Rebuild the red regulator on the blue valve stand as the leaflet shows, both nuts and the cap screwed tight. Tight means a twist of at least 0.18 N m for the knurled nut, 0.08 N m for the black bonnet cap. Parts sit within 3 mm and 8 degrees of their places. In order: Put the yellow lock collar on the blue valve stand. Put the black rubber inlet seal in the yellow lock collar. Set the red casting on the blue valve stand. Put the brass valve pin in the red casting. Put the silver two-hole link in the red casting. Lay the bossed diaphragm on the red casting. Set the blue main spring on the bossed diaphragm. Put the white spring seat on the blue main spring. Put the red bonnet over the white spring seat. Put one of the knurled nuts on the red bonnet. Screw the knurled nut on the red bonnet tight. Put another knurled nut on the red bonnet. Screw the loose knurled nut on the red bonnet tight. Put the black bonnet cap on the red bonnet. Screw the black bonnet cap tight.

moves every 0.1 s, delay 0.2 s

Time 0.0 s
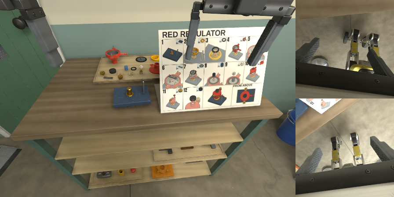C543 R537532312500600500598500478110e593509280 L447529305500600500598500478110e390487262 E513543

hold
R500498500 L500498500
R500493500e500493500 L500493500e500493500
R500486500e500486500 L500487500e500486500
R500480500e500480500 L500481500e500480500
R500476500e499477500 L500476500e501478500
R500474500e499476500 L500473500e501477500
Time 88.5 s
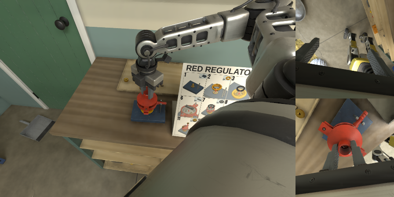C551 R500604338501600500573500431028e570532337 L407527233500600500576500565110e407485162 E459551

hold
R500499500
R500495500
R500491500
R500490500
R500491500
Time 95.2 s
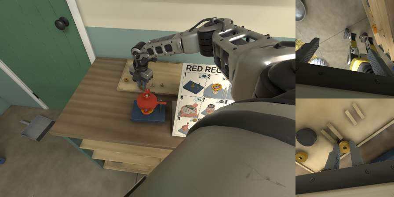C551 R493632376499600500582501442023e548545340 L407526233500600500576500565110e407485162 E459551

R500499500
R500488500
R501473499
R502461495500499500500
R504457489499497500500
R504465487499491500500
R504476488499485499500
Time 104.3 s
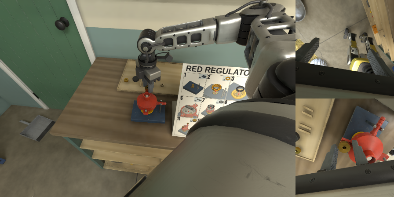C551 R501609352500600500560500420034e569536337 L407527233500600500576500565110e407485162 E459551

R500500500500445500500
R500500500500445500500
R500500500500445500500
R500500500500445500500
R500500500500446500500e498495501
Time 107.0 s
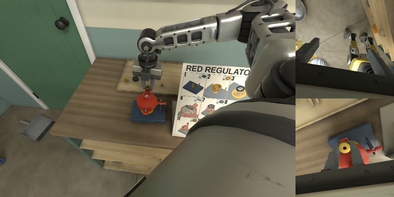C551 R501608352500600500589500455024e569534337 L407527233500600500576500565110e407485162 E459551

R500500500500555500500
R500500499500555500500
R500500499500555500500e501498500
R500500499499555500500
R500500500499555500500
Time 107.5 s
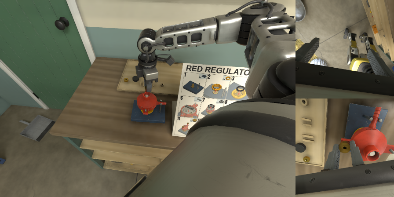C551 R501609352500600501519501402024e569536337 L407527233500600500576500565110e407485162 E459551

R499500500500555500500
R499500500500555501500
R500500500500555501500
R500500500500555500500e501498500
R500500500500555500500
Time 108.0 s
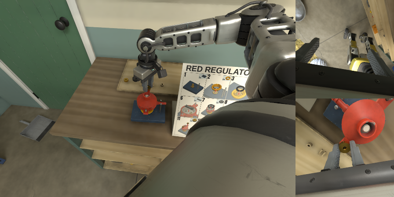C551 R501609352500600500427500432024e569536337 L407527233500600500576500565110e407485162 E459551

R500500500500555500500
R500500500500555500500
R500500500500555500500
R500500500500555500500
R500500500500554500500
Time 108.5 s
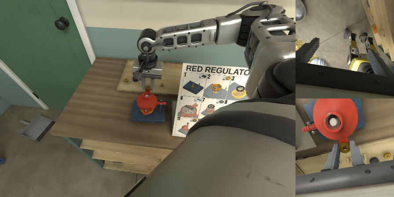C551 R501609352500600500403500526024e569536337 L407527233500600500576500565110e407485162 E459551

R500500500500547500500e501498500
R500500500500537500500
R500500500500522500500
hold
hold
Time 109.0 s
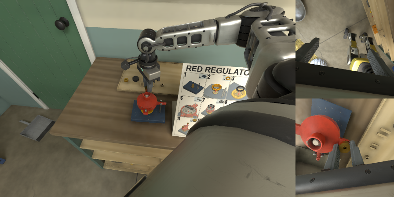C551 R501609352500600500459500591024e569537337 L407527233500600500576500565110e407485162 E459551

R500500500500500500514
R500500500500500500510
hold
hold
R500500500500499500500
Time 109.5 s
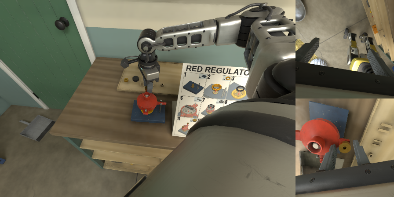C551 R501609352500600500466500594034e569537337 L407527233500600500576500565110e407485162 E459551

R500500500500490500500
R500500500500478500500
R500500500500463500500
R500500500500452500500
R500500500500447500500
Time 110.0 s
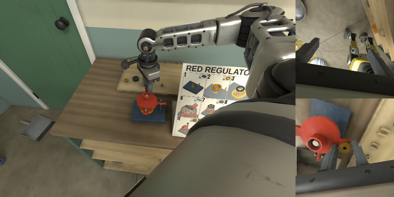C551 R501609352500600500446500584034e569537337 L407527233500600500576500565110e407485162 E459551

R500500500500445500500e499496501
R500500500500445500500
R499500500500445500500
R500500499500445500500
R500500500500445500500
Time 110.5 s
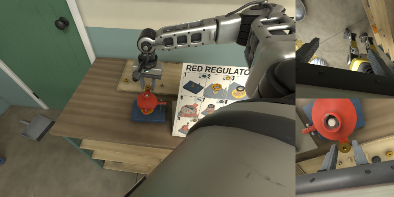C551 R501608352500600500401500511034e569536337 L407527233500600500576500565110e407485162 E459551

R500500500500445501500
R500500500500445501500
R500500500500445500500e498496501
R500500500500445500500
R500499500500446500500
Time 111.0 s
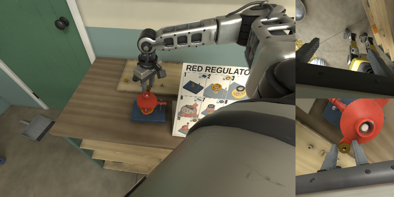C551 R501609352500600500438500421034e570536337 L407526233500600500576500565110e407484162 E459551

R501500500500446500500
R500500500500445500500
R500500500500445500500
R500500500500445500500e499495501
R500500500500445500500
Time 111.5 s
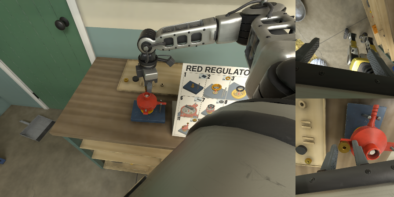C551 R501609352500600500533500406034e569535337 L407527233500600500576500565110e407485162 E459551

R499500500500445500500
R500500500500445500500
R500500501500445500500
R500500500500445500500
R500500500500445500500
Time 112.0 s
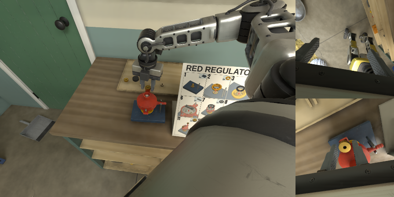C551 R501609352500600500598500479034e569534337 L407527233500600500576500565110e407485162 E459551

R500500500500446500500
R500500500500453500500e498496501
R500500500500464500500
R500500500500479500500
R500500500500492500500
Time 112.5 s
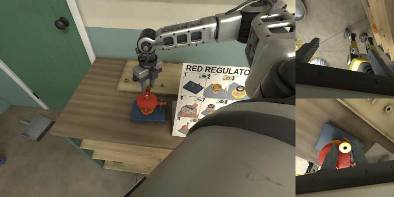C551 R501609352500600500573500568034e569534337 L407527233500600500576500565110e407485162 E459551

R500500500
hold
R500500500500500500466
hold
hold
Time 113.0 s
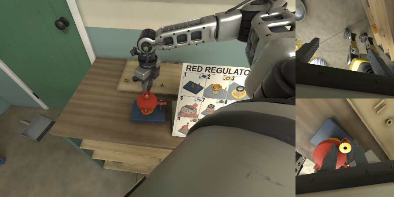C551 R501609352500600500559500581034e569533337 L407527233500600500576500565110e407485162 E459551

hold
R500500499500501500500
R500500500500510500500
R500500500500522500500
R500500500500537500500
R500500500500548500500
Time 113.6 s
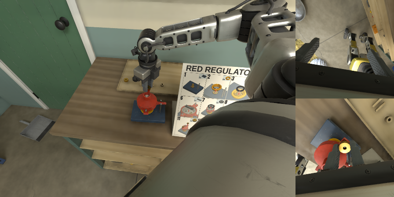C551 R501609352500600500566500575024e569533337 L407527233500600500576500565110e407485162 E459551

R500500500500553500500
R500500500500555500500
R500500500500555500500e501498500
R500500500500555501500
R500500500500555500500
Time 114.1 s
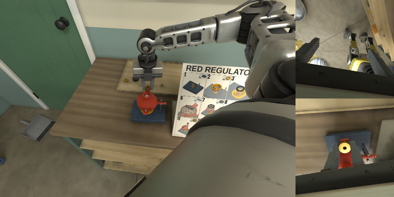C551 R501609352500600500599500484024e569534337 L407527233500600500576500565110e407485162 E459551

R500500499500555500500
R500500499500555500500
R500500500500555501500
R500500500499555501500e500499500
R500500500500555500500
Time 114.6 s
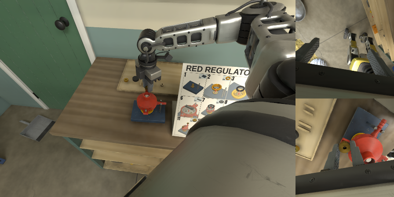C551 R501609352500600501548500412024e569535337 L407527233500600500576500565110e407485162 E459551

R499500499500555500500
R500500499500555500500
R500500500500555500500
R500500500499555500500
R500500500500555501500e500499500
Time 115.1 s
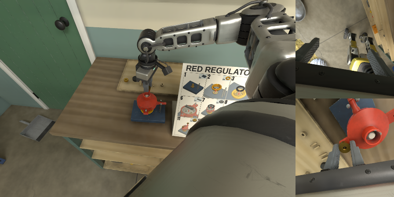C551 R501609352500600501442501418024e569536337 L407527233500600500576500565110e407485162 E459551

R500500499500555500500
R500500500500555500500
R499500500500555500500
R500500500500555501500
R500500500500555501500
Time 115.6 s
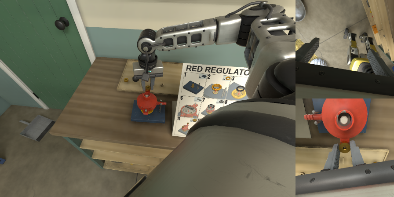C551 R501609352500600500400500496024e569536337 L407527233500600500576500565110e407485162 E459551

R500500500500555500500e500500500
R499500500500554500500
R500500500500547500500
R500500500500536500500
R500500500500522500500
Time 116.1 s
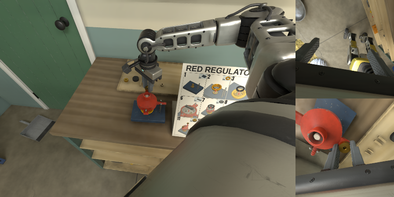C551 R501609352500600500442500581024e569537337 L407527233500600500576500565110e407485162 E459551

hold
hold
R500500500500500500515
R500500500500500500510
hold
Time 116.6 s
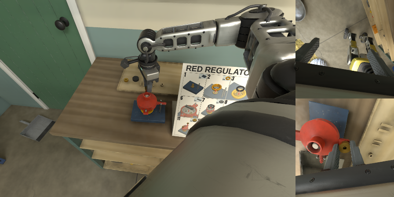C551 R501609352500600500466500594024e569538337 L407527233500600500576500565110e407485162 E459551

hold
R500500500500499500500
R500500500500490500500
R500500500500478500500
R500500500500463500500e499496501
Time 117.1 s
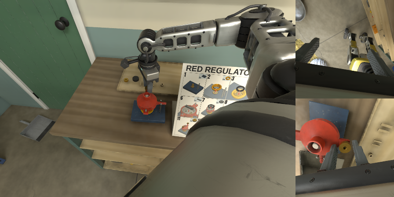C551 R501609352500600500464500593034e569538337 L407527233500600500576500565110e407485162 E459551

R500500500500452500500
R500500500500447500500
R500500500500445500500
R500500500500445500500
R500500500500445500500
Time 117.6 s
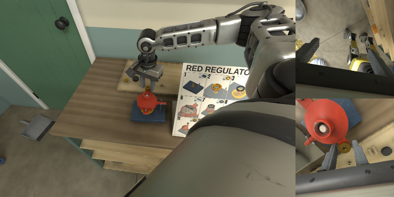C551 R501609352500600500409500541034e569536337 L407526233500600500576500565110e407485162 E459551

R500500500500445500500e501497500
R500500500500445500500
R500500500500445500500
R500500500500445500500
R500500500500445500500e499495501
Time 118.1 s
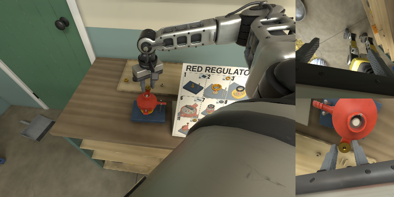C551 R501609352500600500417500444034e569536337 L407527233500600500576500565110e407485162 E459551

R500500500500445500500
R500500500500445500500
R500501500500446500500
R500500500500446500500
R500500500500445500500
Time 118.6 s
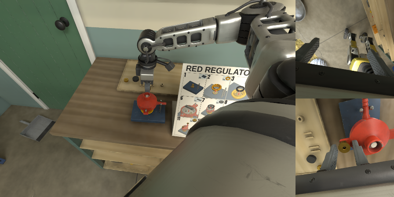C551 R501609352500600500514500401034e569535337 L407527233500600500576500565110e407485162 E459551

R500500500500445500500
R500500500500445500500
R501500500500445500500e498496501
R501500500500445500500
R500499500500445500500
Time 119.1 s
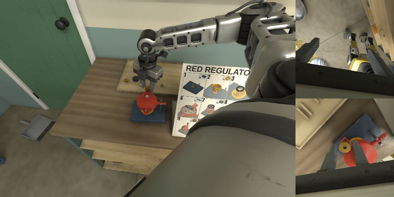C551 R501609352500600500587500450034e569535337 L407527233500600500576500565110e407485162 E459551

R499500500500445500500
R499500500500445500500
R500500500500446500500
R500500500500453500500
R500500500500464500500
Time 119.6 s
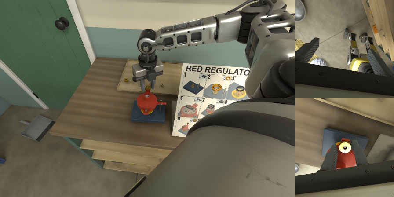C551 R501609352500600500588500547034e569534337 L407527233500600500576500565110e407485162 E459551

R500500500500479500500
R500500500500492500500
hold
hold
R500500500500500500466
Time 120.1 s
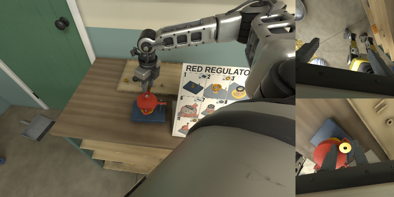C551 R501609352500600500559500581034e569534337 L407527233500600500576500565110e407485162 E459551

hold
hold
hold
R500500500500505500500
R500500500500516500500e498497501
R500500500500529500500
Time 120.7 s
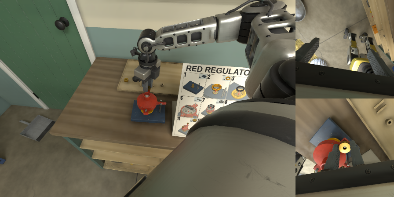C551 R501609352500600500559500581024e569534337 L407527233500600500576500565110e407485162 E459551

R500500500500543500500
R500500500500551500500
R500501500500554500500
R500500499500555500500
R500500499500555500500
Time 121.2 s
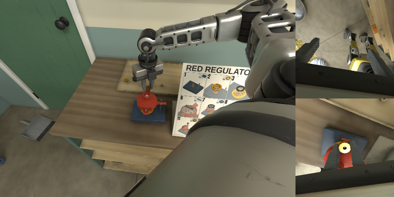C551 R501609352500600500594500534024e569534337 L407527233500600500576500565110e407485162 E459551

R500500499500555500500e500500500
R500501500499555500500
R500501500499555500500
R500500499500555500500
R500500499500555500500e501498500
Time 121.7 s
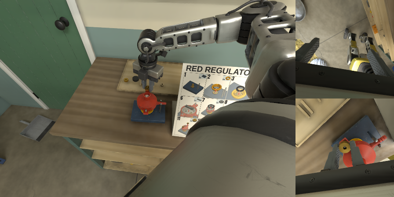C551 R501609352500600500579500438024e569535337 L407527233500600500576500565110e407485162 E459551

R500500499500555500500
R500500500499555500500
R500500500499555500500
R500500500500555500500
R500500499500555500500
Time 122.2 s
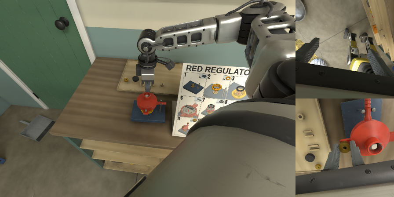C551 R501609352500600500489500401024e569535337 L407527233500600500576500565110e407485162 E459551

R500500500500555500500e500500500
R499500500500555500500
R499500500500555500500
R500500500500555501500
R500500500500555501500e500499500
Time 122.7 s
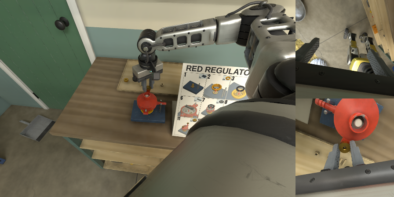C551 R501609352500600500410500457024e569536337 L407527233500600500576500565110e407485162 E459551

R500500500500555500500
R500500500500555500500
R500500500500555500500
R500501500500551500500
R500501500500542500500
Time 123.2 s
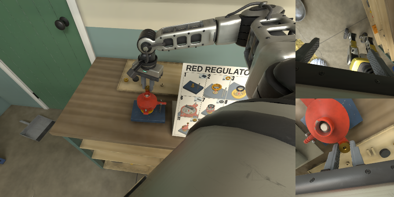C551 R501609352500600500415500553024e569537337 L407527233500600500576500565110e407485162 E459551

R500500500500530501500
R500500500500515501500
R500500500500504500500
hold
hold
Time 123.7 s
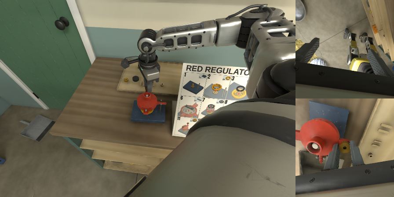C551 R501609352500600500466500594024e570538336 L407527233500600500576500565110e407485162 E459551

R500500500500500500515
R500500500500500500510
hold
hold
R500500500500495500500
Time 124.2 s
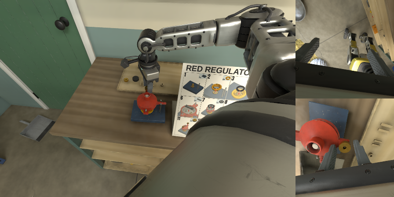C551 R501609352500600500466500594035e569538337 L407527233500600500576500565110e407485162 E459551

R500500500500484500500
R500500500500470500500e499496501
R500500500500457500500
R500500500500449500500
R500500499500446500500
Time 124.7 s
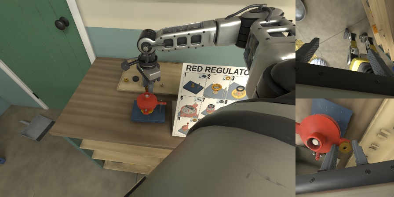C551 R501609352500600500445500584034e569537337 L407527233500600500576500565110e407485162 E459551

R500500500500445500500
R500500500500445500500
R500500500500445500500e499495501
R500500500500445500500
R500500500500445500500
